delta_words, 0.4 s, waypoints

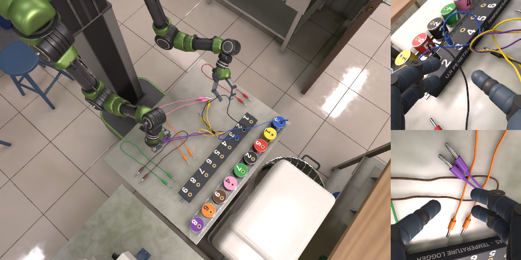R -145 1271 392, 22 96 16, 51 -25 82, 35, tips 0 -27 146, 12 26 146, -12 26 146. L 155 1222 601, 21 48 -85, -88 47 4, 37, tips 0 27 145, 12 -26 146, -12 -26 146. Base. Camera 1369, 1 94 33, 100 -1 0

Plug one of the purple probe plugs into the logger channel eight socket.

R right 3 down 14 away 16 tipaway 1 ccw 25 tipleft 20t500500500i500501500m500500500 L left 3 down 4 away 1 tipnear 1 tipleft 2 close 1t500501500i500500500m500499500 B500500500
